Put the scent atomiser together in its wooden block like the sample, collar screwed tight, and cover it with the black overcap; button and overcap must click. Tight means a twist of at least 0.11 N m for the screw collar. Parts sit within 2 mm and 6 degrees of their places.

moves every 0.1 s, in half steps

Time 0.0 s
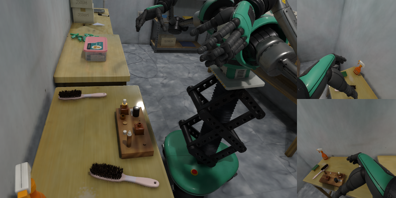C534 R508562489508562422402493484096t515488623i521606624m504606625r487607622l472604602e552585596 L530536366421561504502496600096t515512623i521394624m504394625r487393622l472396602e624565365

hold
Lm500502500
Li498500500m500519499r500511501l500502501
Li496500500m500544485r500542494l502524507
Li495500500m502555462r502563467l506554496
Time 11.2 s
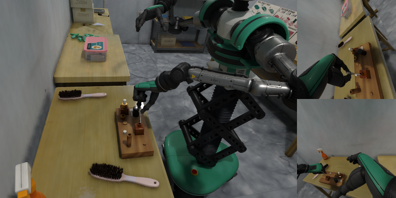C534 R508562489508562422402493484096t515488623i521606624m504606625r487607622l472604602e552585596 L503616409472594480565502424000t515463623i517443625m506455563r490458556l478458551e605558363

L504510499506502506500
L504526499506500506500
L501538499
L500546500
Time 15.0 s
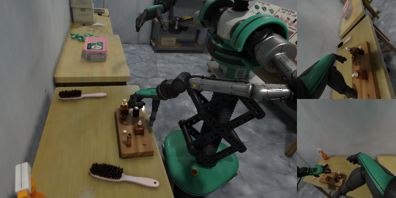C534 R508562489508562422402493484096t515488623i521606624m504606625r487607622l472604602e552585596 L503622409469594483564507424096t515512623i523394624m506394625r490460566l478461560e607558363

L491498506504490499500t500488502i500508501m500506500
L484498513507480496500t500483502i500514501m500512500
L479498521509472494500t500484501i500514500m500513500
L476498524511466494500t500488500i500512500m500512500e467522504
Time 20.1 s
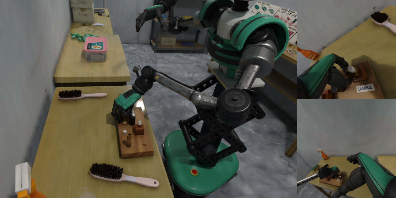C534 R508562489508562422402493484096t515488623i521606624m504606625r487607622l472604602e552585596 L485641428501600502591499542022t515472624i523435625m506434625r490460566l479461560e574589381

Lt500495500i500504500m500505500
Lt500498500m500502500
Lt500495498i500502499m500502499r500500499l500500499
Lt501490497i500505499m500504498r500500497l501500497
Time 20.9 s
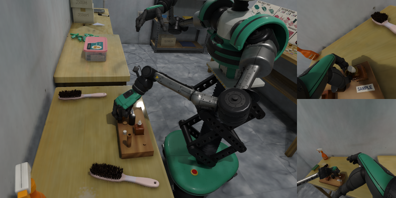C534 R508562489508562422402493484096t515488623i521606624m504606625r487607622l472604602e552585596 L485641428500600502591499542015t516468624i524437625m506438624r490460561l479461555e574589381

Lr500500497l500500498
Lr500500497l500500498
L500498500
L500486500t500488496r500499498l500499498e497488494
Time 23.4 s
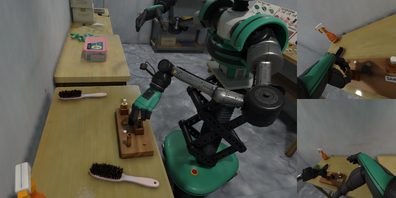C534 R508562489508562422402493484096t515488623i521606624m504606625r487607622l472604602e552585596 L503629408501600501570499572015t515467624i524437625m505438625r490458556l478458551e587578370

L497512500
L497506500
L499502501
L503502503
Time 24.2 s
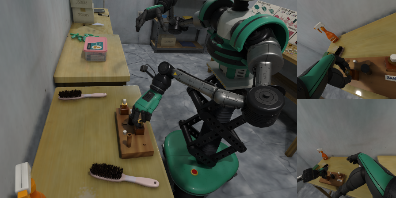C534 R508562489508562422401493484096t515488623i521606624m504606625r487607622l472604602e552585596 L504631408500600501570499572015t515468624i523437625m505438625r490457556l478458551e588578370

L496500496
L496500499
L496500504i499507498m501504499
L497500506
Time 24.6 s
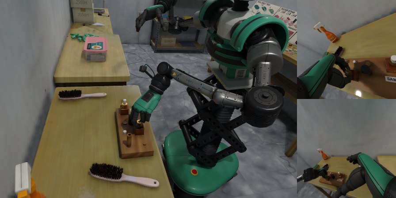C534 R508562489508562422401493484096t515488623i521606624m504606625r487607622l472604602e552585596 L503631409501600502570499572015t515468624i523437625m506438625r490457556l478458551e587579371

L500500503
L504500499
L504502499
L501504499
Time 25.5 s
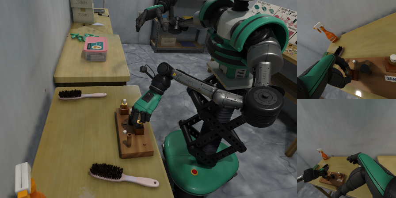C534 R508562489508562422402493484096t515488623i521606624m504606625r487607622l472604602e552585596 L503632409500600501570499572016t515468624i523437625m507438625r490457556l478458551e587579371

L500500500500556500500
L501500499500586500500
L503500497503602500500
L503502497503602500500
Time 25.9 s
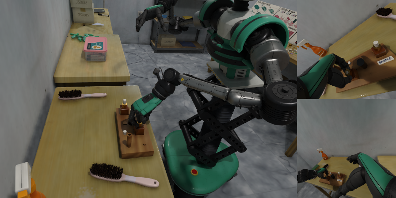C534 R508562489508562422402493484096t515488623i521606624m504606625r487607622l472604602e552585596 L503632409501600501597499525015t516468624i523437625m507438625r490457556l478458551e597570366

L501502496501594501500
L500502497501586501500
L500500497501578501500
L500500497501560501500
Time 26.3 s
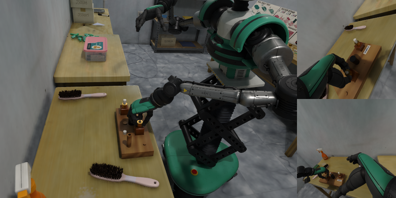C534 R508562489508562422401493484096t515488623i521606624m504606625r487607622l472604602e552585596 L503632408500600501593500464015t516468624i523437625m507438625r490457556l478458551e601565364

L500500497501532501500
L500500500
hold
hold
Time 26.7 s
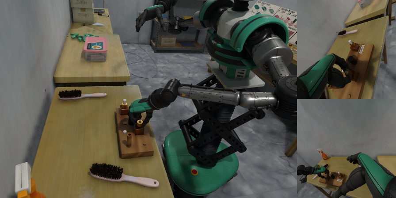C534 R508562489508562422402493484096t515488623i521606624m504606625r487607622l472604602e552585596 L503632408500600502587501452015t516468624i523437625m507438625r490457556l478458551e601565364

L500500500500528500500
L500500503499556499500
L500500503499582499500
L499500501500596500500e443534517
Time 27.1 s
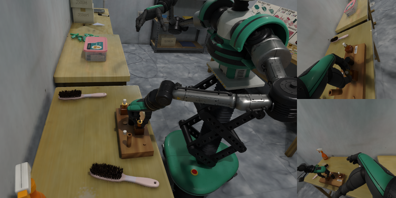C534 R508562489508562422402493484096t515488623i521606624m504606625r487607622l472604602e552585596 L503632408500600501566500425015t516468624i523437625m507438625r490457556l478458551e597569365

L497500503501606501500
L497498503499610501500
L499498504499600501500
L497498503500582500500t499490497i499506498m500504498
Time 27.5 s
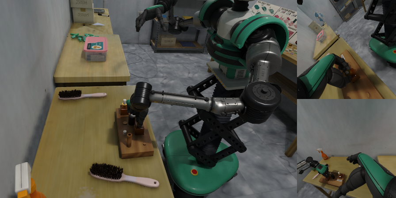C534 R508562489508562422401493484096t515488623i521606624m504606625r487607622l472604602e552585596 L503632409498600502498502400015t516468624i523437625m507438625r490457556l478458551e581576372

L499498501499550499500t500496499i500503499m500502499
Lt500501500i500499500m500499500
L501500499497504500500t500501500i500499500
Lt500501500i500498500m500498500
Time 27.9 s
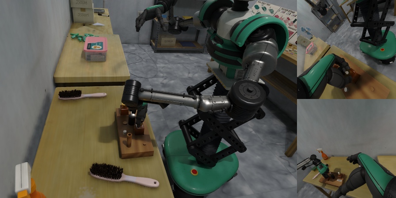C534 R508562489508562422402493484096t515488623i521606624m504606625r487607622l472604602e552585596 L502632409499600502476501403019t516470624i523436625m507437625r490457556l478458551e575578375

L500500500t500502500i500498500m500498500
Lt500505500i500496500m500495500
Lt500505500i500497500r500501502l500501501
Lr500502506l501502505
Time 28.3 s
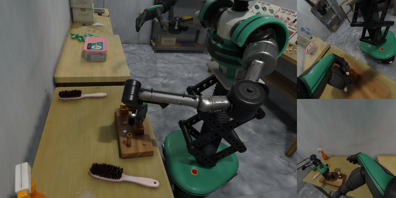C534 R508562489508562422401493484096t515488623i521606624m504606625r487607622l472604602e552585596 L502632409499600501476501403027t516474624i523432625m507432625r490457556l478458551e575578375

Lr500501504l501503505
Lr500503504l501502506
Lr500502504l500500503
Ll500499503
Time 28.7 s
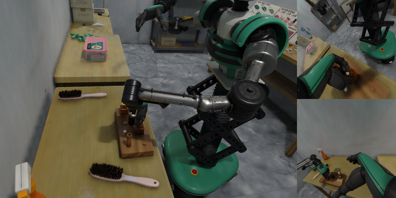C534 R508562489508562422401493484096t515488623i521606624m504606625r487607622l472604602e552585596 L502632409499600501476501403029t515475624i523432625m507431625r490461563l479461557e575578375

Ll500500502
Lr500499501
L500498500500498500500r500499501
L501500499500478500500r500499501
L503500497501452499500
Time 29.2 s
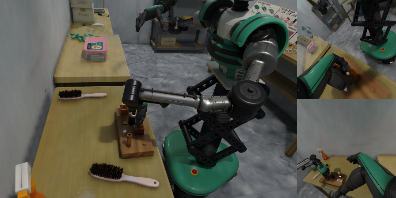C534 R508562489508562422401493484096t515488623i521606624m504606625r487607622l472604602e552585596 L502632409499600501481501402029t515475624i523432625m507431625r490460565l478461559e577578374

L503500497501422499500r500500501e567478465
L501498499501400501500
L501498499501392501500
L503498500501394501500
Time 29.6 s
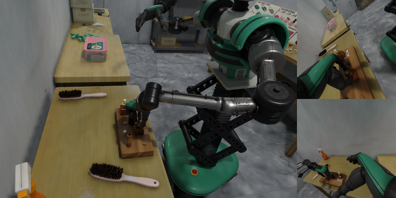C534 R508562489509562422402493484096t515488623i521606624m504606625r487607622l472604602e552585596 L503632408500600501544501410029t516475624i523432625m507431625r490460566l478461559e591572367

L501498501501402501500
L501498501501412501500
L501500501500418500500
L501500501500418500500
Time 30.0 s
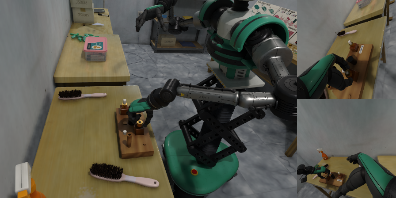C534 R508562489509562422402493484096t515488623i521606624m504606625r487607622l472604602e552585596 L503632408501600501590500456029t516475624i523432625m507431625r490460566l478461559e600565364

L500500503499416501500
L500498503499414501500
L499498501499402501500
L499498501500396500500t499497500i500503500m500503500
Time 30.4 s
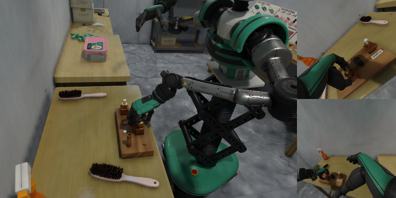C534 R508562489508562422402493484096t515488623i521606624m504606625r487607622l472604602e552585596 L503632409501600502599499517029t516475624i523432625m507431625r490460566l478461559e598569365

L499498501499406501500t499495500i500504500m500505500
L500500500497428500500i500505500m500505500
L501500499499458499500t500496500i500505500m500505500
Lt500496500m499500500
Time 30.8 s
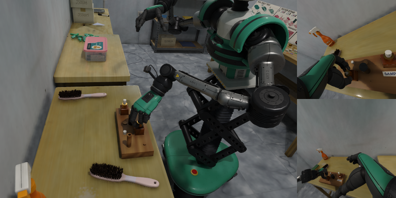C534 R508562489508562422401493484096t515488623i521606624m504606625r487607622l472604602e552585596 L503632409499600502577499564019t515471624i523437625m507436626r490460566l478461559e590578369

Lt500499499i500500499m500502499
Lt501495498i500501499m500503498r500500498l501500499
L500500500499506499500t501492498i499504499m500505498r500500497l501500497
L500500500499530499500t501492498r500500497
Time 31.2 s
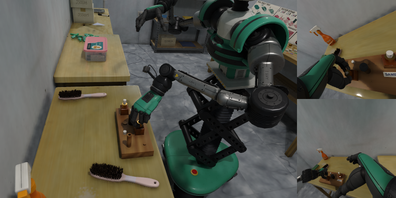C534 R508562489508562422402493484096t515488623i521606624m504606625r487607622l472604602e552585596 L503632409500600502577499564017t515469624i523437625m506437625r490460564l479461558e590578369

L500500500500558500500m500505499r500500497l501500497
L501500499500586500500t500491498i500505499r500500497
L501500499500602500500t500490497i500506498m500506498r500500497l501500498
L501500499501600501500t500488497r500500497l500500498
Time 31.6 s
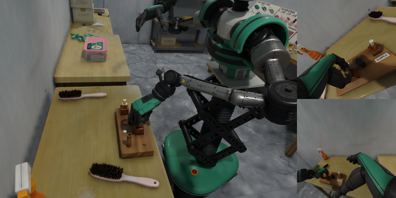C534 R508562489508562422402493484096t515488623i521606624m504606625r487607622l472604602e552585596 L503632409501600501599499514016t516468624i524438625m507437625r490460561l479461555e598569365

L501500499503590500500i499506498l500500498
L500500497501584501500m499507497r500499497l500499498
L500500497501584501500
L500500497501582501500
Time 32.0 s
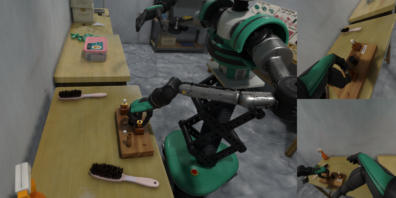C534 R508562489508562422401493484096t515488623i521606624m504606625r487607622l472604602e552585596 L503632409500600501589500454015t515468624i524438625m506438625r491460558l479460552e600566364

L499500499501588501500m500506498r499499499l500499499
L497500500500596500500
L499502501501604499500
L499502501501610499500t499488496r500499499l500499499e418542533
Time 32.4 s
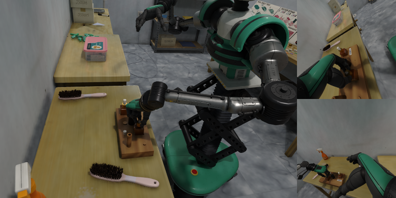C534 R508562489508562422401493484096t515488623i521606624m504606625r487607622l472604602e552585596 L503632408499600500541501409015t516468624i524438625m506438625r490459557l479459552e591573368

L500500500501606499500t500494498i499503499m500503499
L499500501500590500500t500499500i500501500m500501500r500501500l500501500
L499500501501564499500t500501500i500499500m500499500r500501501l500501501
L500500500501532499500t500501500i500498500m500498500
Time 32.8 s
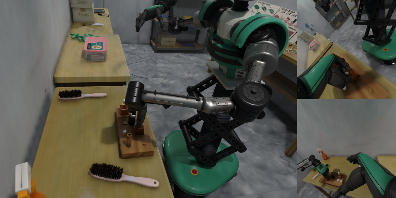C534 R508562489508562422401493484096t515488623i521606624m504606625r487607622l472604602e552585596 L502632408499600502480502402018t516470624i524438625m506437625r490459557l478459551e577578375

L500500500499510499500t499502500i500498500m500497500
Lt500502500i500497500m500497500
L501500501t500504500i500496500m500496500
Lt500503500r500500502l501500501
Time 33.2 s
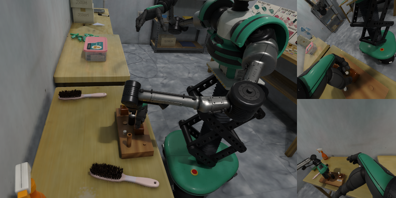C534 R508562489508562422402493484096t515488623i521606624m504606625r487607622l472604602e552585596 L502632408499600501476501403024t516472624i524434625m506434625r490459557l478459552e575579376

Lr500500504l500500503
L500498500500488500500t499501500i500499500m500499500r500501504l500501503
L500498500500462500500r500500506l501503503
L501498499500434500500l501502503
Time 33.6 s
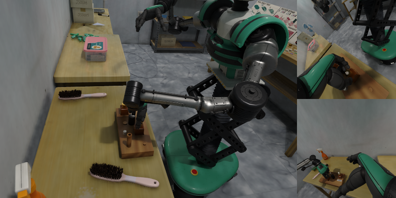C534 R508562489509562422401493484096t515488623i521606624m504606625r487607622l472604602e552585596 L502632408499600501487501401028t515474624i524432625m506431625r490460562l478461555e578578374

L501500499500408500500l501501503e581470459
L503498500501394501500r500500502
L503498500501392501500
L501498501501398501500l500499501
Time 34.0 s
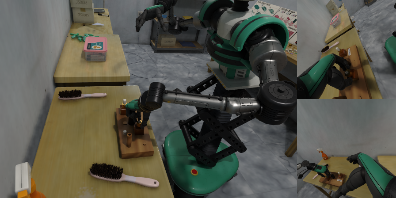C534 R508562489509562422402493484096t515488623i521606624m504606625r487607622l472604602e552585596 L503632408500600501554500416028t515475624i524432625m506431625r490460566l479462558e594571366

L501498501501406501500
L501498501500414503500
L501498501500418503500l500500501
L500500503500418500500
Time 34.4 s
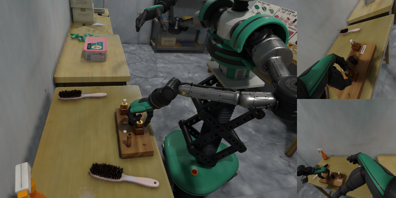C534 R508562489509562422402493484096t515488623i521606624m504606625r487607622l472604602e552585596 L503632409500600501593500464028t515475624i524432625m506431625r490460566l479461559e601566364

L500500503500416500500
L499498501499408501500
L499498501499396501500t500499500m500501500
L497498500499400501500t500495500i500504500m500505500
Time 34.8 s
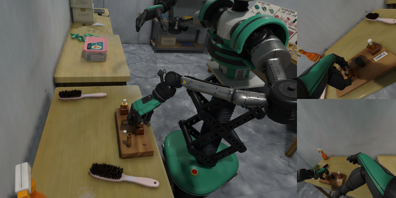C534 R508562489508562422402493484096t515488623i521606624m504606625r487607622l472604602e552585596 L503632409500600502596499528028t515475624i524432625m506431625r490460566l479461560e597571366

L499498501499416499500
L500500500499446499500t500496500i500504500m500505500
Lt500496500i500505500m500504500
Lt500498499i500501500m500501499
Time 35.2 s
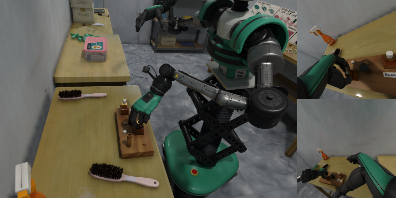C534 R508562489508562422401493484096t515488623i521606624m504606625r487607622l472604602e552585596 L503632409500600502576499565019t515470624i524437625m506436626r490460566l479461560e590579370

Lt501494498i499502499m500503498r500500498l500500498
Lt501491497i499502499m500504498r500500497l501500497
L500500500499518499500i499503499r500500497
L500500500500546500500i500504499m500505498r500500497l501499497
